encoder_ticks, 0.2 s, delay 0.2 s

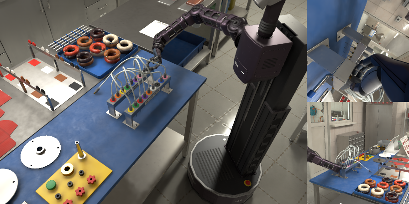R joints 56 75 -88 81 2 55 -22, 493 -299 117, 87 42 -25, -44 90 -4, 16, tips 10 24 104, 22 52 105, 7 53 105, -8 36 47, -18 35 43. Torso joints 742. Base. Camera 758 843 1077, -17 -66 -73, -97 24 0
2690,2904,1052,2970,2069,2676,1798,16,10,24,104,22,52,105,7,53,105,-8,36,47,-18,35,43,742,0,0,2048

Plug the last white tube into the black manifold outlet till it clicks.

2694,2905,1053,2973,2066,2675,1802,21,12,22,104,21,57,105,6,56,105,-8,34,53,-18,33,47,742,0,0,2048
